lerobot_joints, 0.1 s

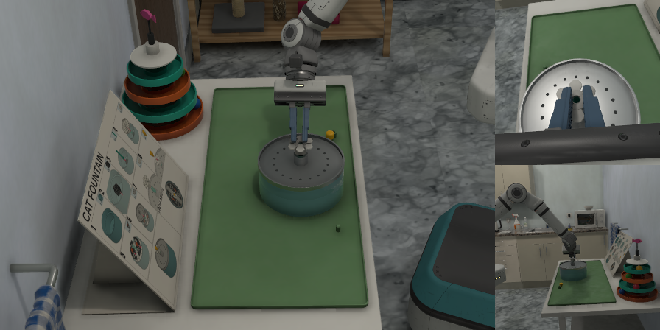R joints -38 47 95 73 49 51, 455 508 150, -26 71 -65, 94 35 1, 12. Torso joints 546. Camera -81 1809 1241, 35 -69 -64, -91 -42 -5
{"j1.pos": -37.7, "j2.pos": 47.1, "j3.pos": 94.8, "j4.pos": 72.8, "j5.pos": 49.2, "j6.pos": 50.9, "grip.pos": 11, "t1.pos": 546.2}

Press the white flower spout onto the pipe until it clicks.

{"j1.pos": -38.4, "j2.pos": 49.3, "j3.pos": 94.0, "j4.pos": 71.3, "j5.pos": 47.4, "j6.pos": 52.1, "grip.pos": 11, "t1.pos": 543.6}
